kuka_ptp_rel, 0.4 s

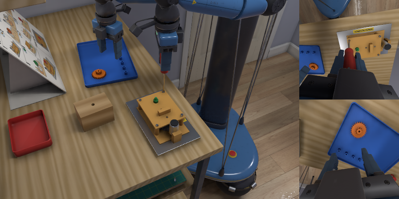R joints 40 -11 115 0 -104 -26, 300 -399 109, 0 0 -100, -24 -97 0, 60. L joints -52 24 84 0 -109 169, 385 -172 180, 0 0 -100, 89 45 0, 27. Torso joints 841. Base. Camera 1045 14 723, -66 -23 -72, -34 94 0

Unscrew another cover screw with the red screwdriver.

R: PTP_REL {A1 0.01, A2 -0.10, A3 0.13, A4 0.00, A5 0.01, A6 -0.01}
L: PTP_REL {A1 0.01, A2 -0.01, A3 1.34, A4 0.02, A5 -1.18, A6 -21.32}
L: GRIP(0.3)
